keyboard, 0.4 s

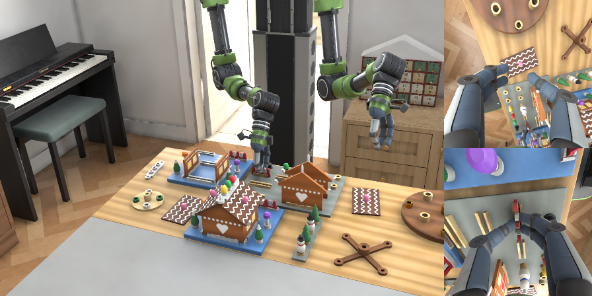R 79 909 1511, 1 100 0, 41 0 91, 2, tips 0 -10 145, 12 9 147, -12 9 147. L 441 747 1351, 5 98 -20, -65 -12 -75, 30, tips 0 24 145, 12 -23 146, -12 -24 147. Base. Camera 951, -3 48 88, 100 7 0

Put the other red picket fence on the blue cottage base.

R> a4 r18 w3 x2 thumb 0 2 -1 index 0 -2 0 middle 0 -3 -1
